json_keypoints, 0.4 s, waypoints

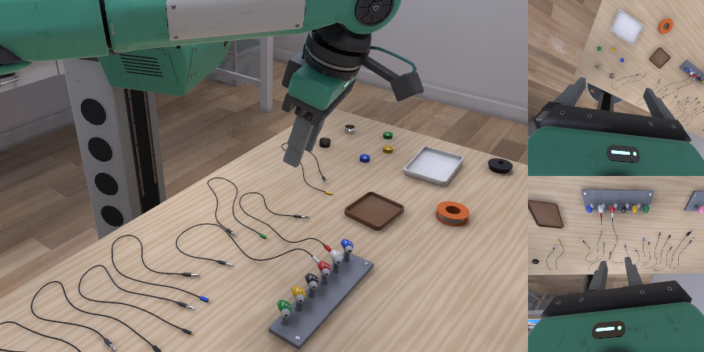R 440 -427 215, -27 7 -96, -16 -99 -3, 33. L 501 -11 337, 0 0 -100, 0 -100 0, 110. Camera 572 -994 525, -26 81 -52, 95 31 0
{"right": {"points": [472.1, -435.8, 330.7, 444.0, -401.2, 216.1, 435.3, -453.7, 214.8]}, "left": {"points": [501.1, -11.5, 456.7, 501.0, -76.3, 336.6, 500.9, 53.7, 336.8]}}

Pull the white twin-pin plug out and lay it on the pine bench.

{"right": {"points": [540.0, -456.5, 184.8, 485.0, -417.7, 83.9, 473.1, -451.9, 83.7]}, "left": {"points": [501.3, -11.9, 456.6, 501.2, -76.8, 336.5, 501.2, 53.2, 336.7]}}
